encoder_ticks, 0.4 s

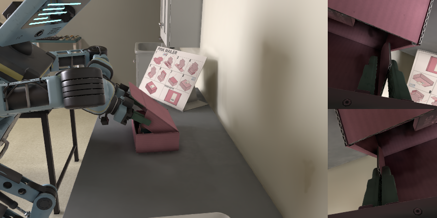R joints 141 28 -114 126 32 -86 120, 569 -102 119, 88 -3 -48, 10 99 12, 2. L joints 127 32 -100 127 25 -93 109, 564 104 113, 88 4 -48, -11 99 -12, 17. Torso joints 281. Base. Camera 453 -1083 538, 17 92 -35, 99 -17 2
3656,2363,746,3486,2407,1074,3414,2,3489,2407,905,3495,2333,989,3290,17,281,0,0,2048

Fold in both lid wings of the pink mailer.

3656,2365,747,3483,2414,1083,3410,0,3493,2418,912,3524,2341,967,3291,22,281,0,0,2048
